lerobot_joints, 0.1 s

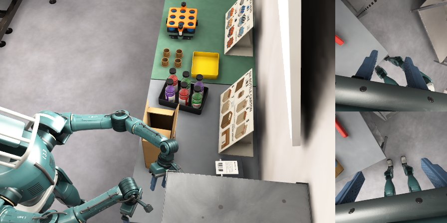R joints 111 -1 -96 45 110 -101 47, 551 -1 1234, -1 -1 -100, 1 -100 1, 110. L joints 89 28 -68 53 105 -97 -8, 593 158 1171, -7 -50 -87, -58 -69 44, 51. Torso joints 498. Base. Camera 914 -476 2703, -23 54 -81, 93 36 -2
{"right_j1.pos": 111.2, "right_j2.pos": -1.3, "right_j3.pos": -96.4, "right_j4.pos": 45.3, "right_j5.pos": 109.9, "right_j6.pos": -100.8, "right_j7.pos": 46.8, "right_grip.pos": 100, "left_j1.pos": 88.6, "left_j2.pos": 27.7, "left_j3.pos": -68.1, "left_j4.pos": 52.8, "left_j5.pos": 104.9, "left_j6.pos": -96.6, "left_j7.pos": -7.7, "left_grip.pos": 46, "t1.pos": 497.8, "forward.pos": 0.0, "left.pos": 0.0, "turn_left.pos": 0.0}

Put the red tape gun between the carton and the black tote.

{"right_j1.pos": 111.0, "right_j2.pos": -1.2, "right_j3.pos": -96.4, "right_j4.pos": 45.6, "right_j5.pos": 109.9, "right_j6.pos": -100.5, "right_j7.pos": 46.9, "right_grip.pos": 100, "left_j1.pos": 88.8, "left_j2.pos": 24.5, "left_j3.pos": -72.3, "left_j4.pos": 49.2, "left_j5.pos": 98.2, "left_j6.pos": -98.4, "left_j7.pos": -25.4, "left_grip.pos": 49, "t1.pos": 499.9, "forward.pos": 0.0, "left.pos": 0.1, "turn_left.pos": 0.0}
